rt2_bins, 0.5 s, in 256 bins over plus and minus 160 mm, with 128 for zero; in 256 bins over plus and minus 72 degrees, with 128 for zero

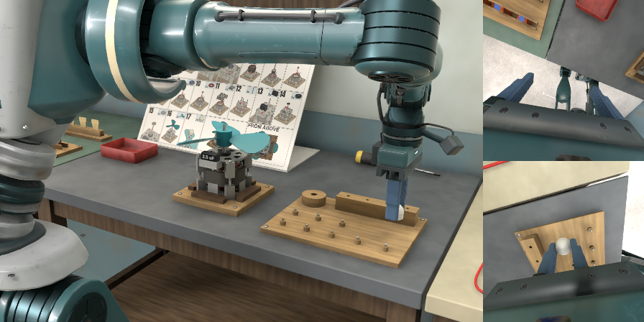R 300 -540 60, -1 -1 -100, -98 18 1, 27. L 320 200 244, 0 0 -100, 0 -100 0, 110. Base. Camera -601 -594 435, 89 33 -32, 35 -93 1

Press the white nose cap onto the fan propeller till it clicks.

0 147 212 180 128 128 128 253 128 128 128 128 128 128 0 128 128 128
